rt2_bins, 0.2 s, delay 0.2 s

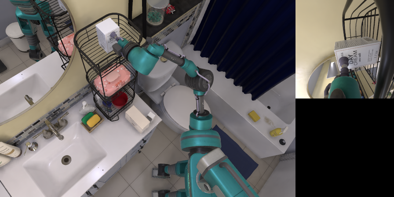R 445 -493 680, 65 -74 -16, -18 5 -98, 0. Camera 373 32 1288, -10 -40 -91, -99 -1 11

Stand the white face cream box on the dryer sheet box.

0 127 128 134 128 128 134 255
